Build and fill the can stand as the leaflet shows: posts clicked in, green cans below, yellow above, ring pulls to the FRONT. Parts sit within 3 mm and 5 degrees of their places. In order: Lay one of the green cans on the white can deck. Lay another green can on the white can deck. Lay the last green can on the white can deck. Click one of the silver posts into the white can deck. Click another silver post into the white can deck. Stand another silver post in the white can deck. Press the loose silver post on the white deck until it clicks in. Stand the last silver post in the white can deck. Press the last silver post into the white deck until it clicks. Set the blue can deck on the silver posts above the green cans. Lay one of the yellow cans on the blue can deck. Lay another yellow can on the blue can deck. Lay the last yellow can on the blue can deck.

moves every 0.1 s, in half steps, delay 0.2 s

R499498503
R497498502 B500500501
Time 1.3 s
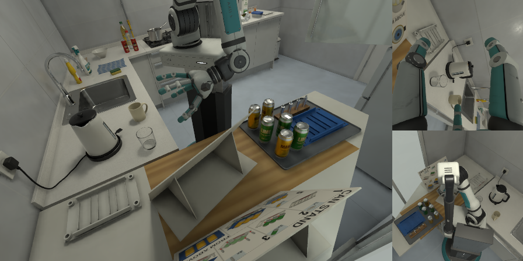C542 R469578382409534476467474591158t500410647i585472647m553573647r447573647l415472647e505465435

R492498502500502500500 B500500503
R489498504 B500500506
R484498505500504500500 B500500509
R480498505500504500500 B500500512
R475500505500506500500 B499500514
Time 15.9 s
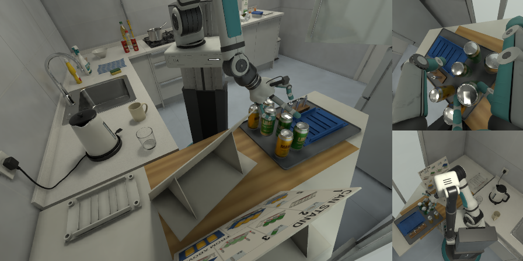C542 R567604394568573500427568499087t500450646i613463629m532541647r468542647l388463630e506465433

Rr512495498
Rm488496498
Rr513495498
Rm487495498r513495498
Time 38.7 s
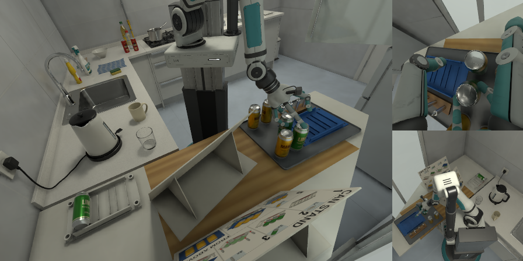C542 R587618393563573475432568527087t500451646i613463629m532541647r467541647l388464630e526475433

R498494501m493498499r508499499
R498482501m492498499
R497468502r509498499
R498456504m491497499
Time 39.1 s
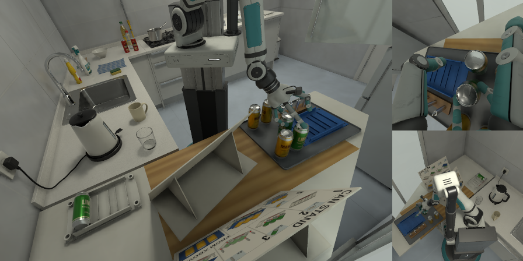C542 R587617393563573475432568527087t500451646i613463629m532542647r468542647l388464630e525474433

R498450504r510497499
R499452503m490496499r510496498
R498462501r511496498
R498474501m489496499r511495498
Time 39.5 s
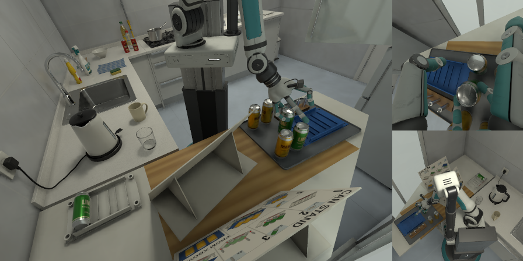C542 R586608393563573475432568527087t500450646i613463629m532542647r468543647l388464630e521467439

R498484501m489495498r511496498
R499492503m488495498r512495498
hold
Rm487495498
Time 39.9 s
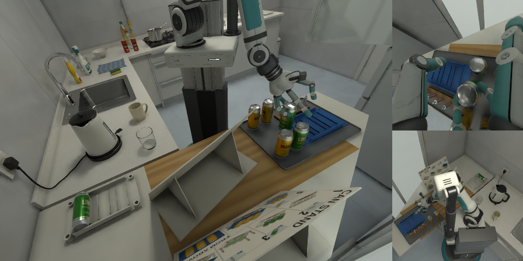C542 R586604393563573475432568527087t500450646i613463629m532542647r468542647l388464630e519465441

Rr513495498
Rm486494498
Rr514495498
R497492502
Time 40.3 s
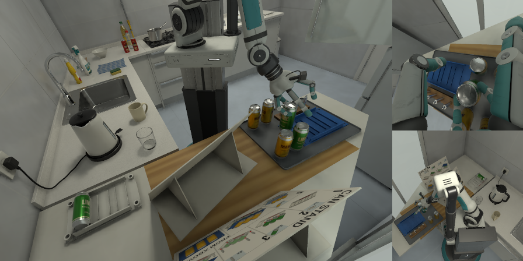C542 R587604393563573475432568527086t500450646i613463629m532542647r468542647l388464630e519465441

R497470502m485494497r515494497
R498442501
R497412502
R492394502t500497500m486496497r514496498
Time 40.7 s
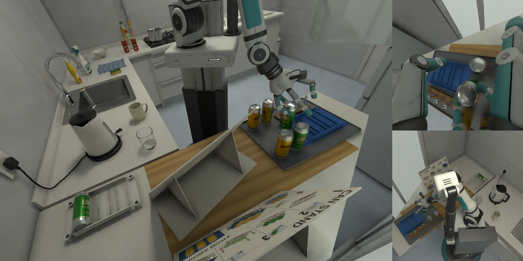C542 R586600393563573475432568527086t500450646i613463629m532541647r468541647l388464630e516462445

R485390502m486497497
R477392500r515497498
R463396496502502499500m485497498
R449400496502504499500m485497498r515497498
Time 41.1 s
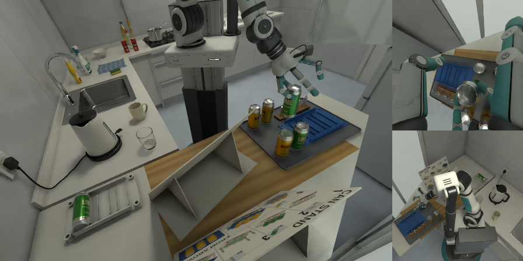C542 R585579393563573475432568526087t500448646i613463629m532541646r468541647l388464630e502452460

R433410493500508500500m485498498r515498498
R420420491500510500500
R411434490500510500500
R402444488500510500500
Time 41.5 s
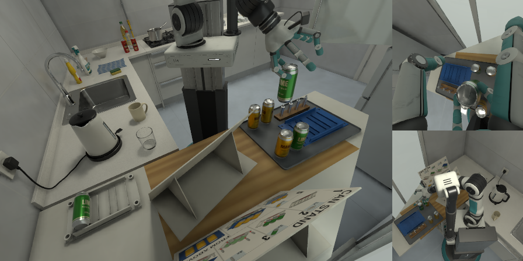C542 R573559391563572472434569529088t500448646i613463629m531542647r468542647l388464630e488447476

R396458485500510500500
R392470482500512500500r516498497
R391480481500512500500m484497497
R390486479500512500500
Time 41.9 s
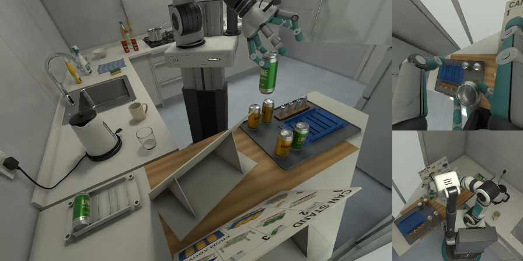C542 R552548388561572467437570534089t500448646i613463629m532542647r468542647l388464630e481448489

R389492477500512500500
R388500476500512500500
R387506474500512500500
R388510471500512500500
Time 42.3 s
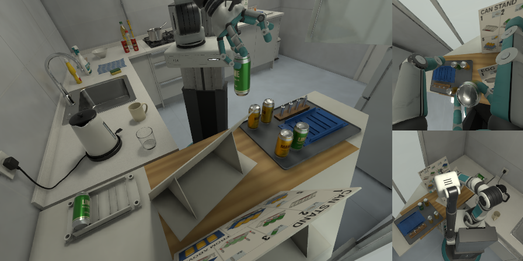C542 R529545383558571461440570539090t500448646i613463629m531543646r469543647l388464630e483448494

R389512470500512500500
R390516467497512499500
R391520465497512499500r517496497
R393522464500512500500
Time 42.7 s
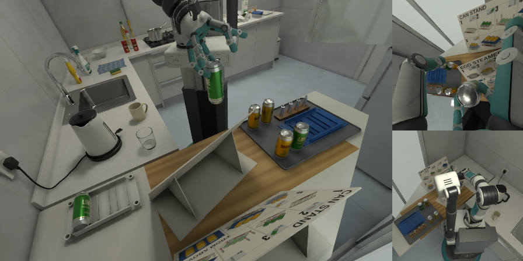C542 R506547376555571456444571544090t500448646i613463629m531543646r468543647l388464630e485447487

R394524463500512500500m483496497
R396526462500512500500
R398528461500512500500r517495497
R399530460498512501500
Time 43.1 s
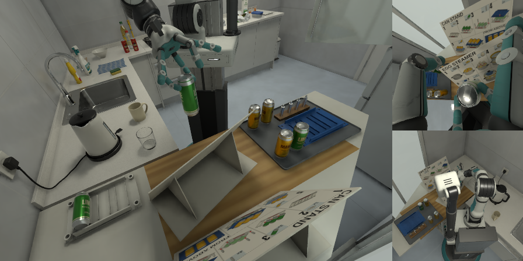C542 R483553368552570451449571548090t500448646i613463629m531543646r469543647l388464630e480448472

R401532459497512499500
R403532458497512499500m483495497
R404534455500512500500
R405534454500512500500
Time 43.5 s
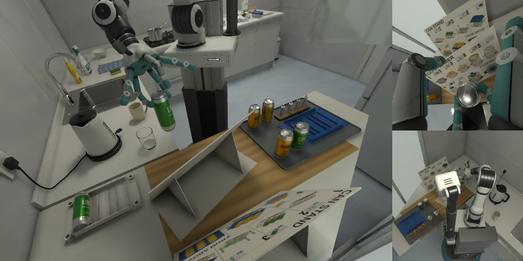C542 R462560358549569446454572551090t500448646i613463629m531543646r469543647l388464630e470452458

R405536454498512501500
R408538454498512501500m482495497r518494497
R410538451498512501500
R412540450498512501500
